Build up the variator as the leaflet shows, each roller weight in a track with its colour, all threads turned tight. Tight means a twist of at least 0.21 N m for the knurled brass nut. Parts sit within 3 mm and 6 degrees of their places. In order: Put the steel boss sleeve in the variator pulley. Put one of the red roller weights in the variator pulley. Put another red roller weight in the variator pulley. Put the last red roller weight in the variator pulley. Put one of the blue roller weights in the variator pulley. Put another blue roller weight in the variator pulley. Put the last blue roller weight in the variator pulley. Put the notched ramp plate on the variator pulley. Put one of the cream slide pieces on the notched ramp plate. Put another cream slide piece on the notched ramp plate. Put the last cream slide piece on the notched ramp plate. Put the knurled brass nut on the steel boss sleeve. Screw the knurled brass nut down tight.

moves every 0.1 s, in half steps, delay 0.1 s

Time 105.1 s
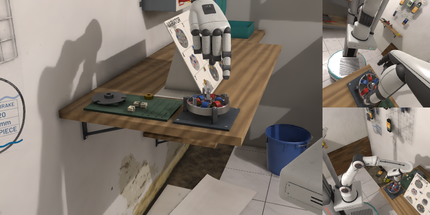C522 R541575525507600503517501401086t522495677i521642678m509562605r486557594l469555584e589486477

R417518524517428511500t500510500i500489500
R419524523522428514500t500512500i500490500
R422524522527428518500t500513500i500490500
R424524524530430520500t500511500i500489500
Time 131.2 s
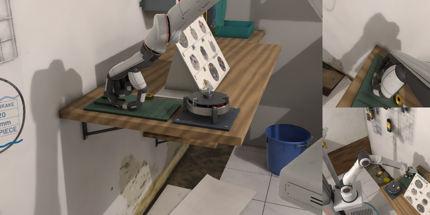C522 R470613536500600500406500535004t524548654i525583657m509562592r486558582l469558575e573494476

Rt500497500i500502500
Rt500494501i499506500m500499503r500499502l500500502
Rt500497500m500499507r500498504l501498504
R500494500499500502500t501500500i499502500m500500509r500497504l501497504
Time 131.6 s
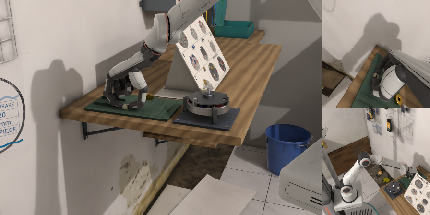C522 R471613536500600498406501535010t524543655i525588657m509562595r486557584l469557576e573494476

R500484500t501500500i500502500m499500508r500501506l501498504
R503472499497500501500t500499500m499500503r500501505
R503460499t500498500i500502500m500500503r500501505l500500503
R504456501500504500500
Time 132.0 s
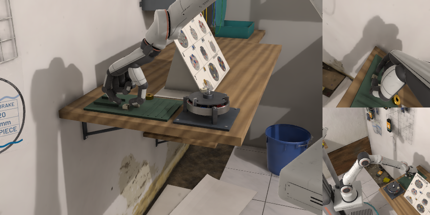C522 R470609536499600497406501535012t525543654i525591657m509561603r486556591l470555581e574493476

R506460502500516500500r500501502l500500502
R512470501501528498500l501501502
R512476501501534498500
R511484502501534498500
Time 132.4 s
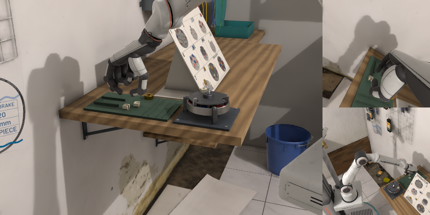C522 R472601536499600497414501551014t525542654i525592657m509561605r486557594l470555584e578489471

R511494502501534498500l500500501
R511498502503532499500
R511496502503532499500
R511498502502536497500
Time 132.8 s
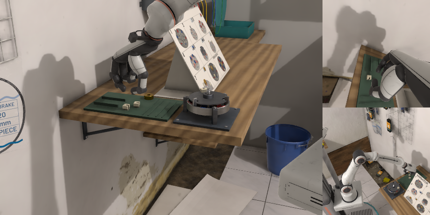C522 R474600537498600498428500569014t525542654i525592657m509561605r486557594l470555585e578487468

R512500503502540497500
R514500504502542497500
R515500503502546497500
R517502504502558497500
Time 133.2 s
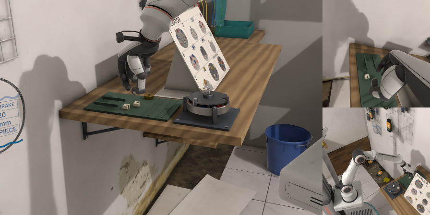C522 R476600537499600498452501588014t525542654i525592657m509561605r486557594l470555585e577487466

R519504503504568498500
R518502505502564497500
R517506504501556496500
R515518503501546496500
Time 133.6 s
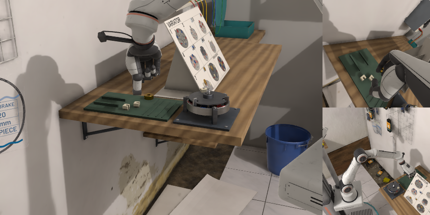C522 R480601539499600499497501600014t525542654i525592657m509561605r486557594l470555585e571490464

R512528501502534497500
R507520500
R503508499499506497500
R503498499
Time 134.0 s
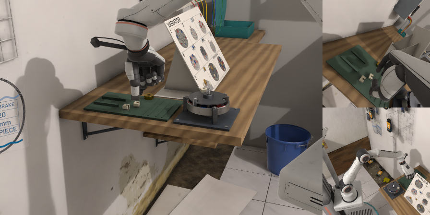C522 R481605539500600500518500598014t525542654i525592657m509561605r486557594l470555585e565495466

hold
hold
hold
R499512502
R498526503
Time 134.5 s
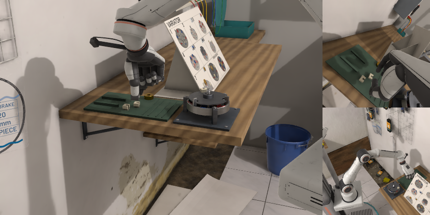C522 R481605539501600500518500598014t525542654i525592657m509561605r486557594l470555585e564495466

R497530505
R498524503501500503500t500503500i500497500
R499518502t500505500i501494500
R499512502
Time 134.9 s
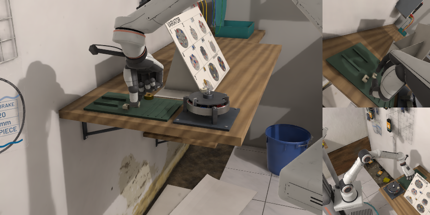C522 R480612539501600500518500598013t525542654i525591657m509561605r486557594l470555585e562498467

Ri501494499
Rt499502500i500494499
R503498499t500497500i500499500
Rt500501499i500498499m500501499r500500499l500500499
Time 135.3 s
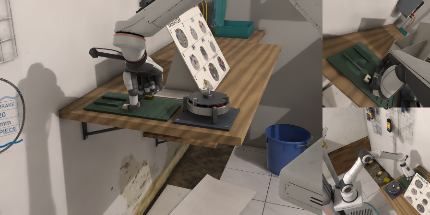C522 R480613540500600500518500598006t524546655i526584657m509561605r486557594l470555585e561499468

Rt501504497i501496497m500500496r500500496l501500496
Rt501507497i501494497m500500495
R503494499m500500495r500500496l501501496
R506468499t501507498i501494498m500500495r499500496l501501496
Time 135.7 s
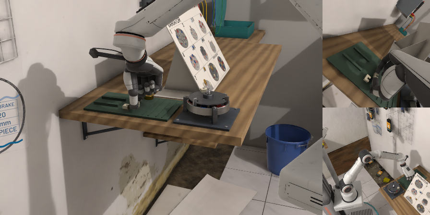C522 R480613540500600500518500598005t525546653i526583656m509562600r486557590l470556581e561499468

R515440496m500500496r499500496
R551432486502504508500i501493497m500500496r500501496l500501497
R587444474503506514500i501493497m500500496r500501496l500501497
R608456469505508521500m500500496r500501496l500501497
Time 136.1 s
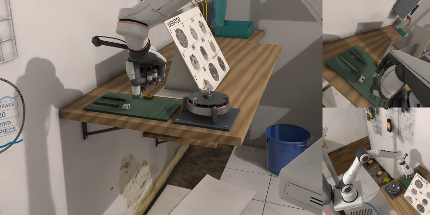C522 R484604538498600501519500598004t525547654i526583656m509562595r486557586l470557577e568492465

R612466467505508525500m500501496r500501496l500501497
R614470466502508518500
R618466464501508506500m500502498r499502498l500501498
R622466462497510491500
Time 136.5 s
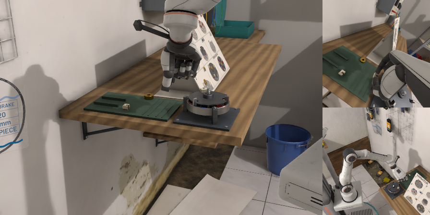C522 R510594530480598505525500597005t525547654i526583656m509563590r486558581l469558573e599476451

R625464461491510477500
R621470463490510472500r500502499
R615482464491508474500
R588510473493506481500
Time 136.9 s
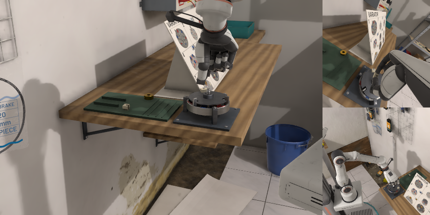C522 R534588523492600503531500595006t525547654i526583656m509564589r486560580l469559572e612473444

R545538487
R514542497
R502522501
hold
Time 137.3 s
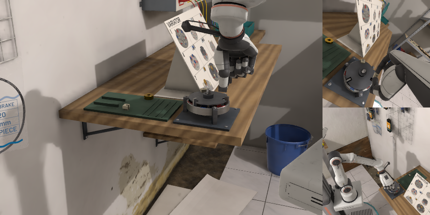C522 R547594519499600500534500594006t525547654i526583656m509564589r486561579l469559572e616473442

hold
hold
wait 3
R500500500
hold
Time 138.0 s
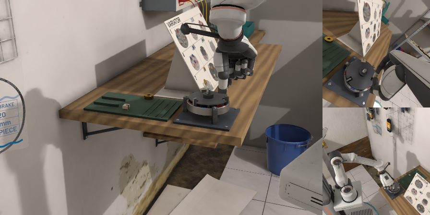C522 R547594519500600500534500594006t525547654i526583656m509564589r486561579l469559572e615473442

hold
R503500499500502500500
R502504497500504500500
R501508496500504500500
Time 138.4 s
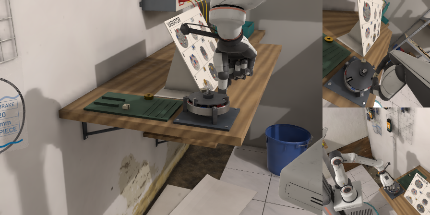C522 R547595519500600500535500594006t525547654i526583656m509564589r486561579l469559572e614473443

R501510498
R501510498
R501510498
R500508500
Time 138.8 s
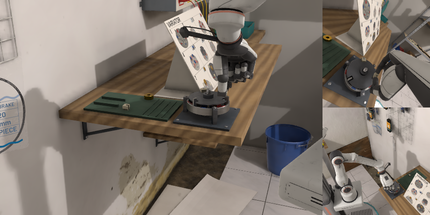C522 R547597518500600500536500593006t525547654i526583656m509564589r486561579l469559572e613473443

R502506501
hold
hold
hold
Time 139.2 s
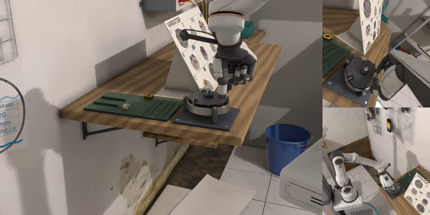C522 R547598519500600500536500593006t525547654i526583656m509564589r486561579l469559572e612473444

R501500498494500487500
R503500499491500474500
R500502500489500473500
R500504500490500479500
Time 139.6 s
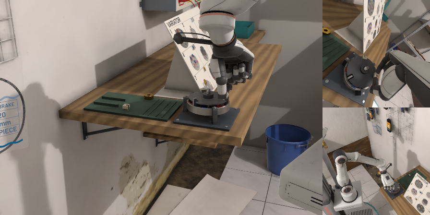C522 R548598518512599496536500593006t525547654i526583656m509564589r486561579l469559572e608474446

R500506500496500488500
R503506499499500497500
R504504498503500507500
R504504498504500515500
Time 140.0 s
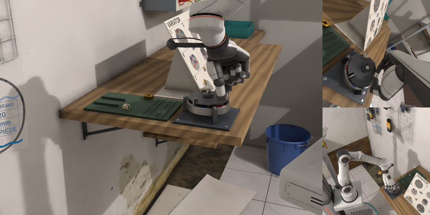C522 R548600518519598493536500593006t525547654i526583656m509564589r486561579l469559572e602475450

R504502498507500519500
R504502498508500520500t500505499i501494498
R504500498506500513500t500502499i500498499
R503500499503500507500t500499500i500501500
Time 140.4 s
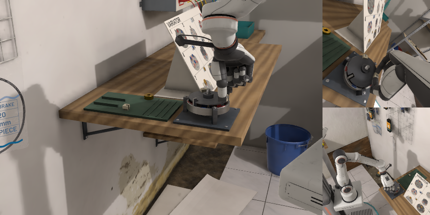C522 R548600518506600498536500593006t525547654i526583656m509564589r486561579l469559572e608474446

Ri500501500
Rt500498500i500502500
R500498500501500503500t500498500i500502500
Rt500497500i499503500
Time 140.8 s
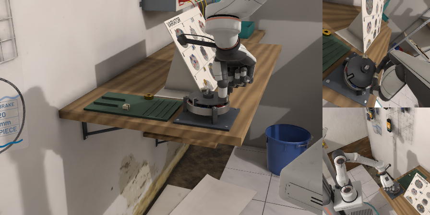C522 R547600518504600498536500593009t525545654i525586656m509564589r486561579l469559572e609474445

R503496499t500499500
R503494499i500502500
Ri500502500m500499504r500499502l500499502
Rm500498509r500495505l501497507
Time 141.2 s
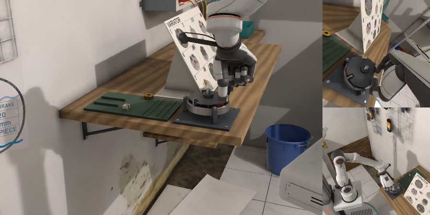C522 R548599518503600499536500593012t525543654i525588656m509564589r486561579l469559572e611474445

Rm500497511r500499507l501498505
Rt500500501m499500509r500499505l501497505
R502498501t500498501i500502500m499500506l501499506
R502488501r500500503
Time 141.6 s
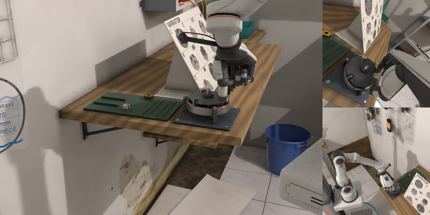C522 R548599518503600498536500593011t525543654i525590656m509562602r486558587l469555579e611474445

R500476500499500497500m500500502r500500503l500501504
R497456501m500500502r500500503
R486444503r500500503
R449462511503500507500r500500503
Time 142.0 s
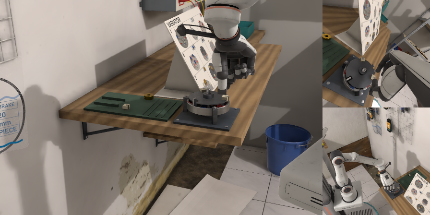C522 R547592518504600498536500593014t525541655i525592657m509561605r486558591l469556584e613473443

R407492520506500516500l501500500
R383514523511498527500r500499502
R380522525513498535500
R375526525510498531500
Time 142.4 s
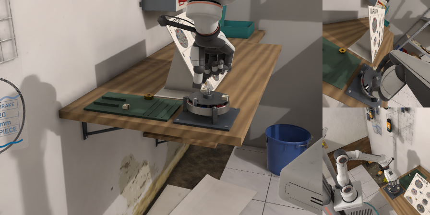C522 R525591523490599504536500593014t525541655i525592657m509561605r486557594l470556584e606474447

R377526526507498519500
R380522525501498503500
R385520524494498487500
R396518522493498481500
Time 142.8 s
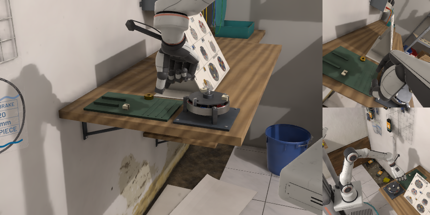C522 R498596528483598506535500594014t525541655i525592657m509561605r486557594l470556584e587480454

R403518519493498481500
R413518519493498481500
R430526515494498487500
R450534510
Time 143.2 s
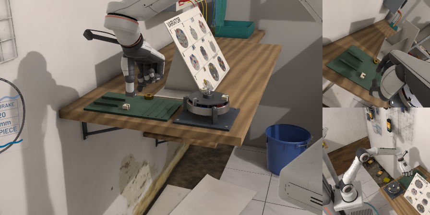C522 R478601532500600500534500594014t525541655i525592657m509561605r486557594l470556584e563495463

R475524505
R493508503
R501498503
hold
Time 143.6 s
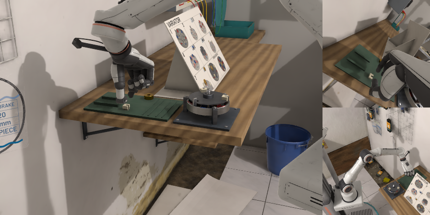C522 R473606533500600500534500594014t525541655i525592657m509561605r486557594l470556584e556503465

hold
R503498499
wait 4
R504496501
hold
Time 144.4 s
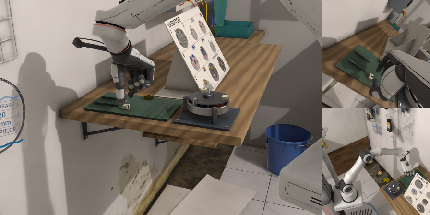C522 R473606533500600500534500594014t525541655i525592657m509561605r486557594l470556584e556502465

hold
hold
R499512502
R497526505
R497530505
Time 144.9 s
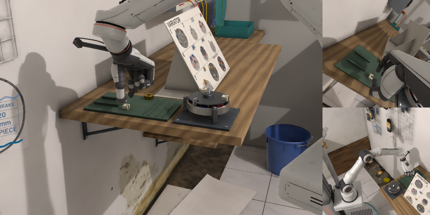C522 R473606533500600500533500594014t525541655i525592657m509561605r486557594l470556584e556503465

R499524504500498500500t500503500i500497500
R499516502t500505500i500495500
R501512503500500500500i500495500
R502506501t500503500i501495500
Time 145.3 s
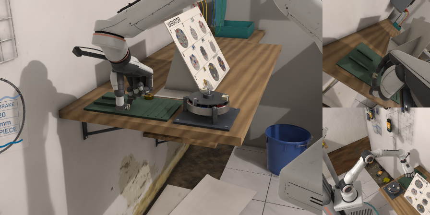C522 R472612534500600500533500594010t525544655i525589657m509561605r486557594l470556584e554506466

Rt500502500i501495500
Rt499502500i500495500
Rt500500499i500498499m500501500
Rt500503497i500496497m500501497r500500497l500500498
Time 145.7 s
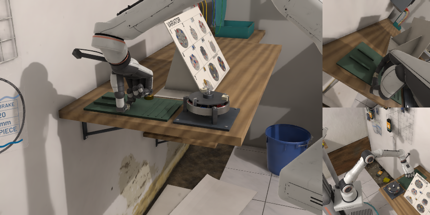C522 R472613534500600500533500594005t524547655i526585658m509561605r486557594l470556584e553506467

Rt501506497i501494496m500499495r500500496l501500496
R503492499m500500495r500500496
R506468499500504500500t501507498i501493498m500500495r500500496l501501496
R511442498500510500500m500500496r500500496l501501496
